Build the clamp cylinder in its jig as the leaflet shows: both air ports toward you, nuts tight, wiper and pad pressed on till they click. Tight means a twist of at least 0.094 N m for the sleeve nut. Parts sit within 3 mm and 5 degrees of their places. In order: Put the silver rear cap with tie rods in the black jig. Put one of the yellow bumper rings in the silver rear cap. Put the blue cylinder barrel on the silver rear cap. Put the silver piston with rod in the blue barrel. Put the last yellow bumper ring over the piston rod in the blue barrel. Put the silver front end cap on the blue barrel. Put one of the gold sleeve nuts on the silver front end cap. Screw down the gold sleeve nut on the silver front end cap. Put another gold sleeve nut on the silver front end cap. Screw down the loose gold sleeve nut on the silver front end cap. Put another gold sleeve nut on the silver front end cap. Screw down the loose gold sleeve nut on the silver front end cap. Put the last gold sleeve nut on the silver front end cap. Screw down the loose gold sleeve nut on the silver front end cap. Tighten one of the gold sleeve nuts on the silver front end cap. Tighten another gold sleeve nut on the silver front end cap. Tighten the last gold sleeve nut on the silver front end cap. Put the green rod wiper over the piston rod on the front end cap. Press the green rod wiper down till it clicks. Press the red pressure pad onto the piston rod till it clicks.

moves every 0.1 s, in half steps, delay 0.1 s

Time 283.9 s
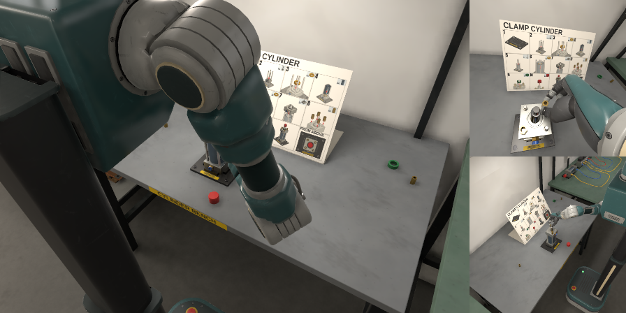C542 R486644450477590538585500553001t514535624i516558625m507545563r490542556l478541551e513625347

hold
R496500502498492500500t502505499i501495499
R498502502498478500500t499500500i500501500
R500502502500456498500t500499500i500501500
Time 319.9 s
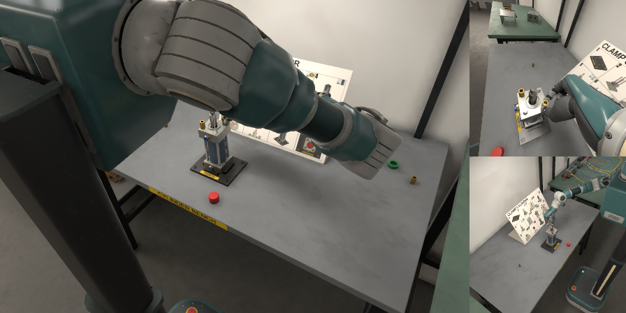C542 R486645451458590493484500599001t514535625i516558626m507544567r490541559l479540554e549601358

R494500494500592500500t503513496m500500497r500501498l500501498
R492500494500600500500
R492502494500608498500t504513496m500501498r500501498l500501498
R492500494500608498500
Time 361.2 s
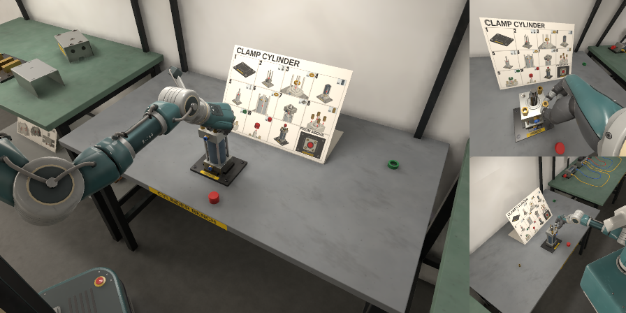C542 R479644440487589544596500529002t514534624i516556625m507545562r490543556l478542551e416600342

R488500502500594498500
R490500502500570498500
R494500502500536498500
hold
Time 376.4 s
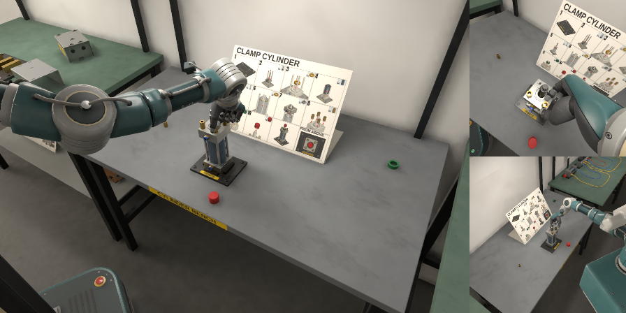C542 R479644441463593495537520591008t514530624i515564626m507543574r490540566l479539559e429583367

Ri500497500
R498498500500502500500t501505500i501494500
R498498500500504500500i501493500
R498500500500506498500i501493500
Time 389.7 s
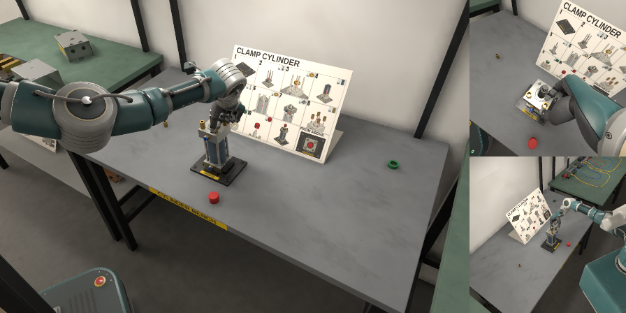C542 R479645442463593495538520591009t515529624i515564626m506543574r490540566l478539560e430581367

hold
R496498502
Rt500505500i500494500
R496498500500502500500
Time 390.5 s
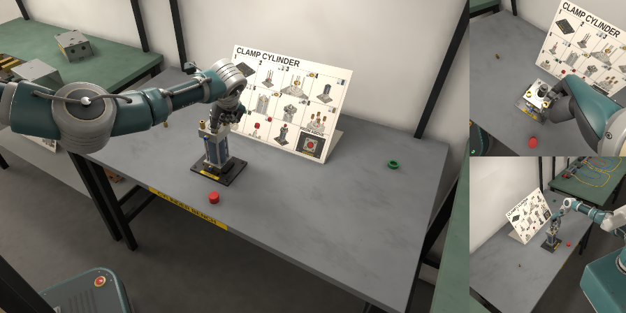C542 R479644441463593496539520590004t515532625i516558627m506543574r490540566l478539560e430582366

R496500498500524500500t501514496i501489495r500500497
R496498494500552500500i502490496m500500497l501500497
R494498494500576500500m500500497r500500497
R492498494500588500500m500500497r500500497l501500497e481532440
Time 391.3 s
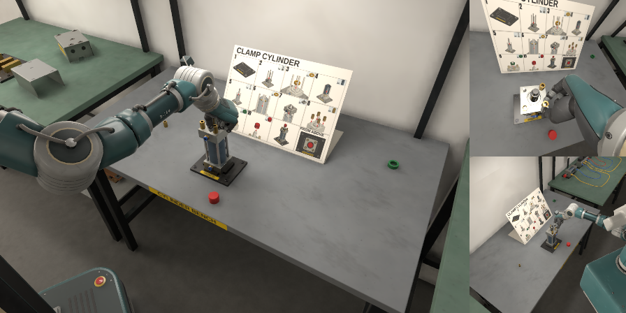C542 R479644440471593524592520534001t514535624i517558626m506544568r490540560l479539554e425590350

R490500498500606502500t504510497i501488496m500500497r500501497l500501498
R488500500500612502500e483528560
R488500502500612500500i501489496m500501498r500501498l500501499e483522580
R488500504498608500500e482514592
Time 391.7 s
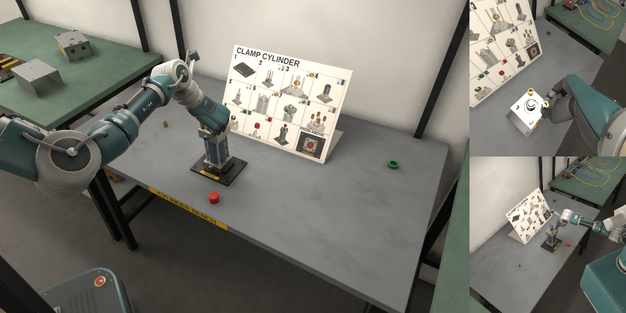C542 R479645440497592539588521457002t515534624i516558625m506544564r490541557l479540552e420597359

R488500506498600502500e482506598
R490498506498570502500t503511497m500500499r500502499l500501499
R494498504498534500500
hold
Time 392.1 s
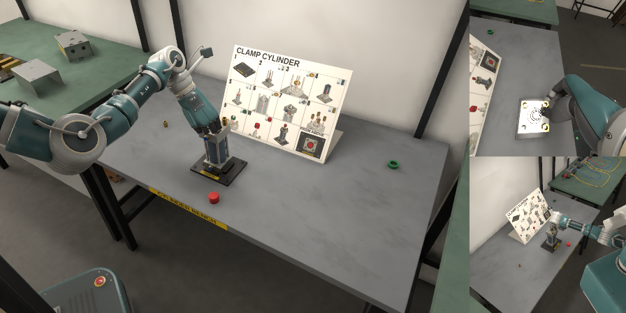C542 R478645440517592535551522417002t514534624i516558625m506545563r490542556l478541551e418598371

R496500502500502502500
hold
hold
hold
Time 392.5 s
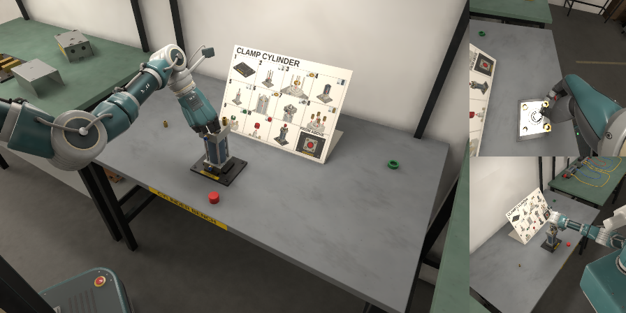C542 R478645440518592534547522415002t515534624i516558625m506545563r490543555l478542551e418598373

R498500502500486500500t503510497i501490497
R498500502500468500500t502504499i501496499
R500500500500444500500t500499500i500500499
R502500500500426500500i500501500
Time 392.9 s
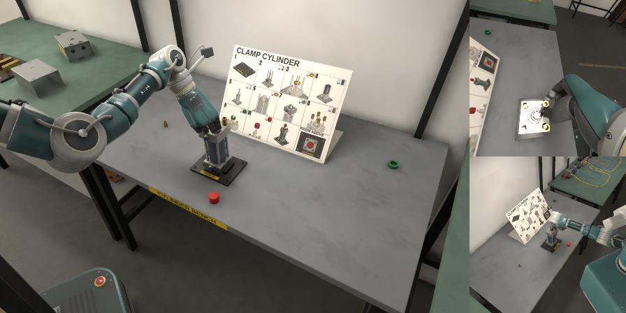C542 R478645440514592536559521422003t515534624i516559626m506545563r490543555l478542551e418598367

R504500500500408500500t499498500i500501500e519484422
R504500500500398500500t500497500i500501500
R506498502500394500500t500496500i500501499
R504498504500394500500
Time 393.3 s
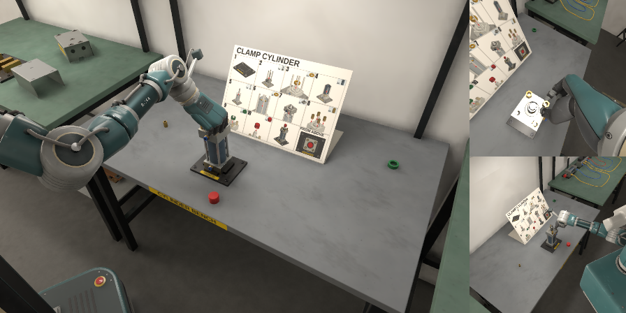C542 R479645440493593537591521465006t515532624i516561626m506545563r490543555l478542551e421596356

R504496504502398500500t500499500e524464474
R504496504502402500500t500501500i499502500m500499505r500498504l500499504e528458492
R504496504502406500500t500501500m500499504l500499503
R502496506500410500500m500499508r500498507l501498505
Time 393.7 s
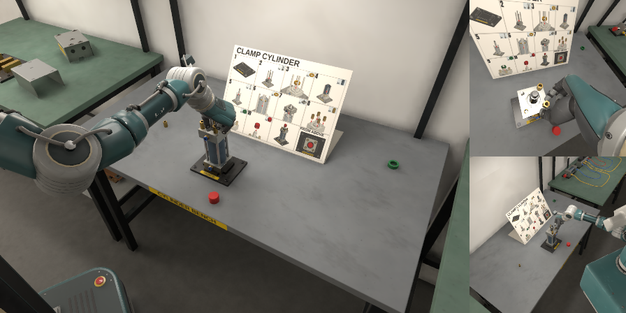C542 R479645441471593524592521533009t515529624i515563625m506544564r490543556l478541552e426589350

R500498508500410500500r500499504l500500503
R498496508500410500500m500501504r500500504l500500503
R496496506502422500500m500500502r500500502l500500503
R496496504502452500500m500500502r500500502l500500502
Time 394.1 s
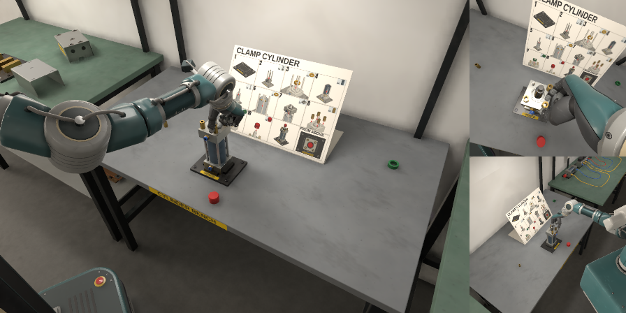C542 R479645441462593502555521581009t515530624i515564625m507543571r490541563l478540556e429584361

Rr500500502
Rm500500502l501500501
Rl501499501
hold
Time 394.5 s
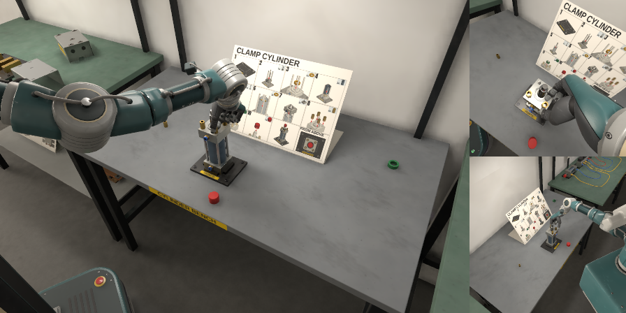C542 R479645441463593495537520591009t515530624i515564625m507543574r490541566l479540559e429582367

hold
R496498502500502498500t500504500i500497500
R496498500500506498500t500505500i500496500
R496498498498512500500
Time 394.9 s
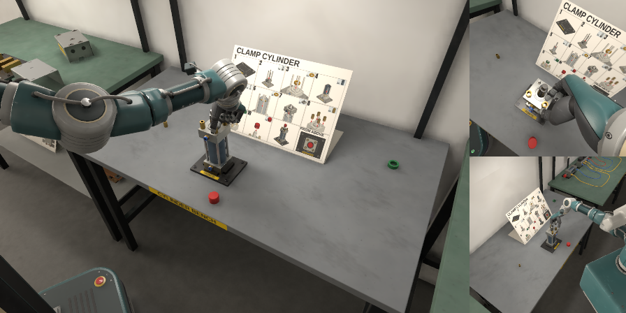C542 R479645441463593495538520590007t515531624i515563625m507543574r490541566l479539559e429582367

R496500498498522500500t500499500i500496500
R496500498500546500500i500496501
R494500494500570500500i500496501
R494498492500586500500t501504499i500498499
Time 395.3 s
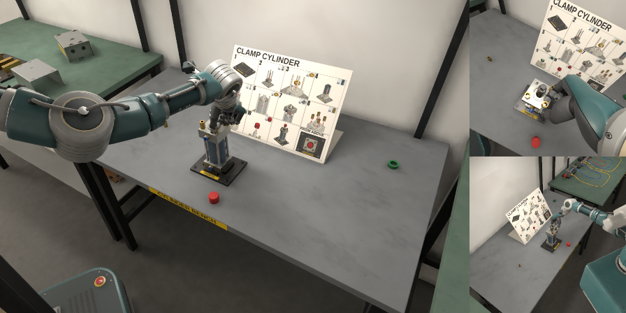C542 R479645441463593501553520583005t514531625i516559626m507543574r490541566l479539559e429584362

R492498494500590500500t501509498i501494497m500500498r500500499l500500499
R492500494500592500500t501512497i502489495m500500497r500500497l500500497
R492500496502594500500t501511497i502488496m500500497l501500497
R492500498500598500500i502488496m500500497r500500497
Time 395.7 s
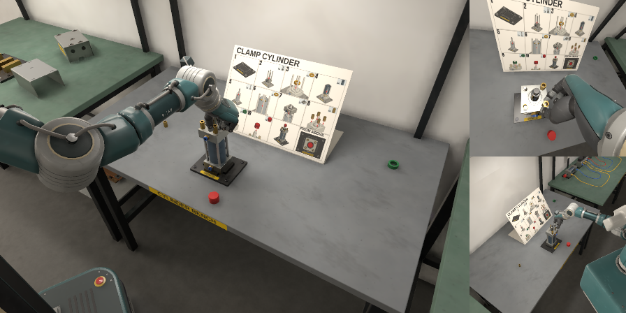C542 R479645440471593524593521531002t515534624i516559625m507543572r490541564l479539557e426589349

R490500498500602500500m500500497r499500497l501501498
R488500500500608500500m500500497l500500498
R488500502500610500500m500500497r500500497l500500498
R488500504500608500500m500500497l500500498e483518586
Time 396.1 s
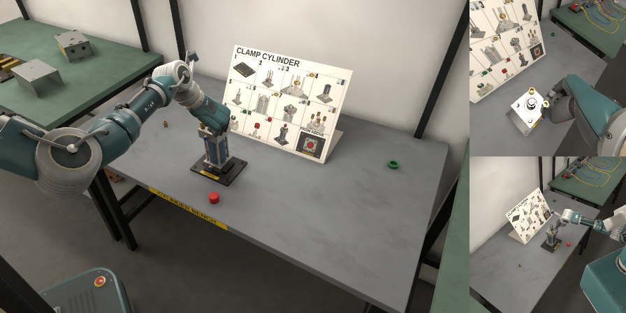C542 R479645440491592538593521471002t515534624i516558625m507543569r490541561l479540555e423594354

R490500504498602500500m500500497r500501497l500501498
R490498504498584502500
R492498504498548502500t502510497m500500497r500501498l500501498
hold
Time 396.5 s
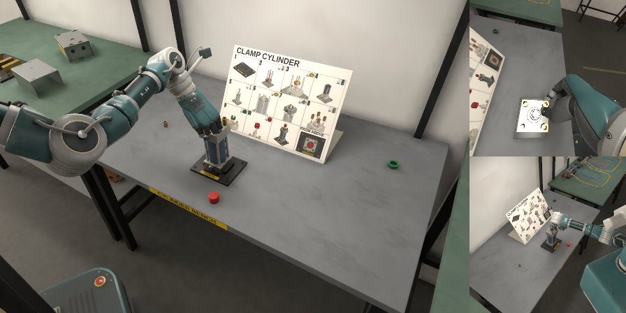C542 R478645440516592535554521419002t514534624i516558625m507544566r490541558l479540553e419597370

hold
Rt502508498i501491497m500501499r499501499l500501499
Rt502505499i501495498
Rt502504499i501496499m499501501r500501501l500500501
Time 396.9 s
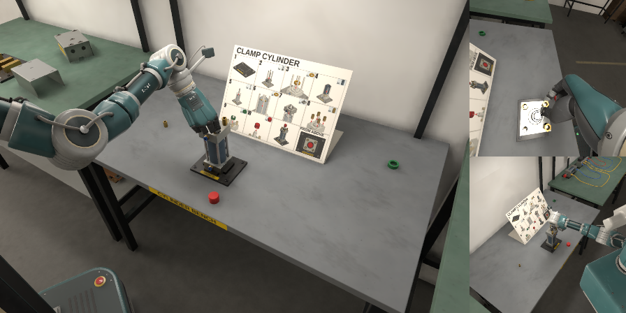C542 R478645440518593533548521415002t514534624i516558625m507544563r490542556l478541551e418597372

R496498504m499500502r500500502l501499502
Rm500500503l501499502
Rt501503499r500499502
Rt501504499i501492498l500500501
Rt501505498i501491497r500500499
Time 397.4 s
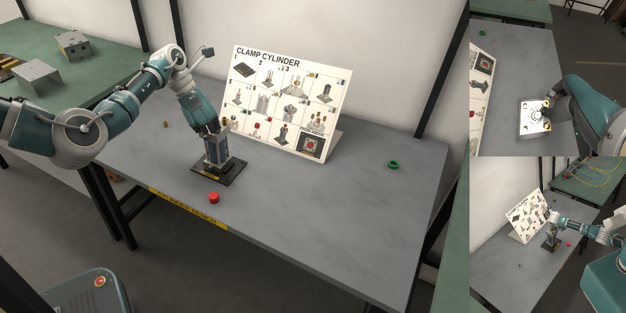C542 R478645440518593533548521415003t515534624i516560626m507545566r490542559l479541553e418597373

Rt501505499i501492498m500500499l500500499
R498500502502490500500t500502499i500497499r500500499l500500499
R498500502502474500500t500499500i500501500m500500501r500500501
R500500500500450500500i500501500m500500501l500500501
R502500498500430500500t500498500i500502500e517492434
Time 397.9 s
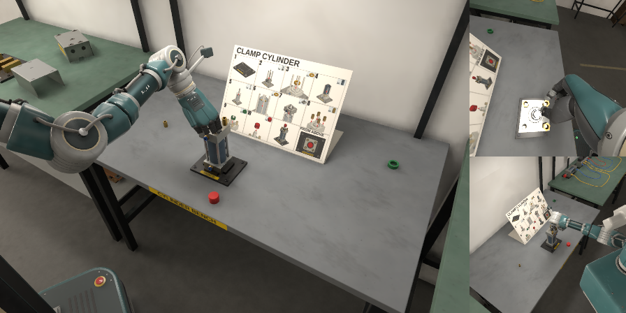C542 R478645441512592536562522424004t515534624i516562626m507545566r490542559l478541553e419597368

R504500498500412500500t500497500
R504498498500400500500i500502499
R504496502500394500500
R504496502500392500500i500501500e521466450
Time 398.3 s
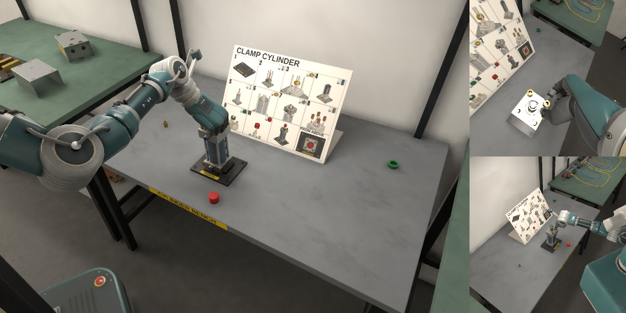C542 R478645440491593537593521470008t514531624i516564625m507545566r490542559l478541553e422595357

R506496504502396500500m500499503r500499503l500500502
R506498504502402500500i499500500m500498504r500498503e526458490
R504498506502408500500t500499501m500499504r500498504
R502496506500410500500m500499503r500499503l500500502
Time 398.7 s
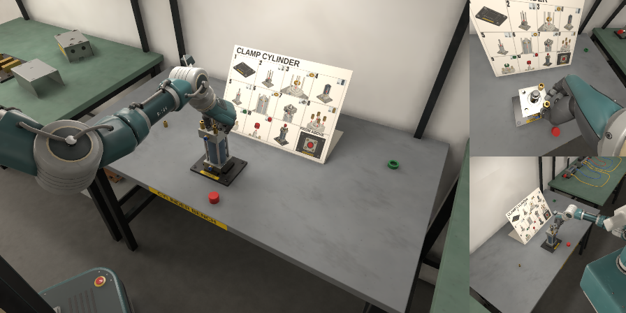C542 R479645441469593522590521537008t514531624i515564626m507543570r490540562l478541555e426588350

R500496508502410500500t501499500m499500502
R500496508502408500500i500499500m499500502r500500502
R496498506502416498500r500501502l501499503
R494496506502446498500m500501502
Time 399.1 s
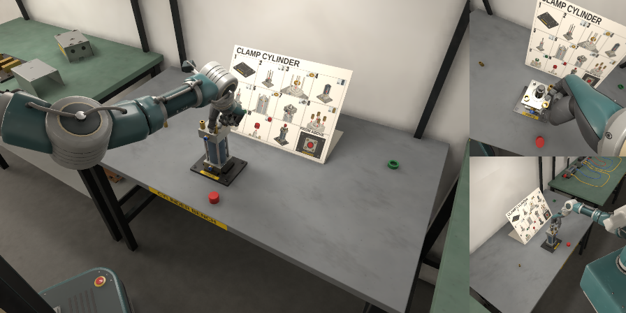C542 R479645441462592501552520583009t515530624i515564626m506542572r490540565l478540557e429584360

Rl501500501
Rl501499501
hold
R498498500498500500500
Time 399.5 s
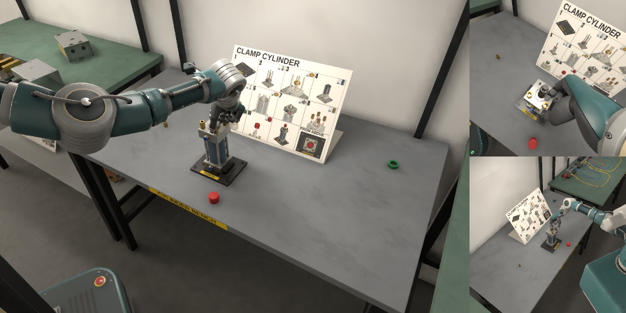C542 R479645441463593496538519591009t515529624i515564625m506543574r490540566l479539560e430582367

hold
R496498502t500502500i500496500
Rt500504500i501495500
R496498498500502498500i501494500
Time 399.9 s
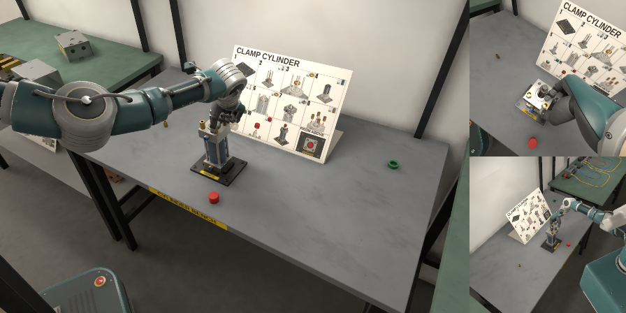C542 R479645441463593495538520590006t515531624i516561626m506543574r490540566l479539560e430581367

R498498498500504500500t500499500i501494500
R498500500500504500500i500495500
R496500500500506500500t500503500i500497499
R496500498500516500500t501508498i501493497m500500498r500500498l500501498
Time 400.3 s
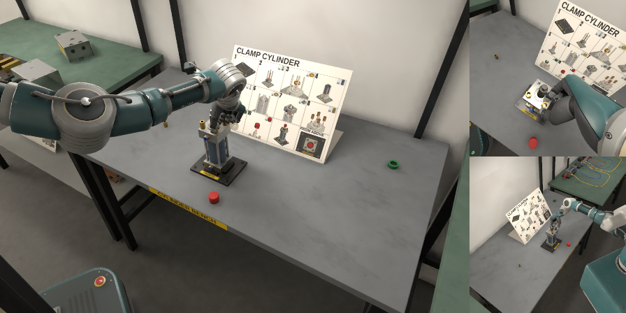C542 R479645442463593496540520590005t515530624i516557626m506543574r490540566l479539560e430582367

R496498494500544500500t501510498i501493497m500500497r500500497l500500497
R496500494500570500500t501510498i501492497m500500497r500500497
R494498492500586498500m500500497r500500497l501500497
R492500494500590500500i502490497m500500497r500500497
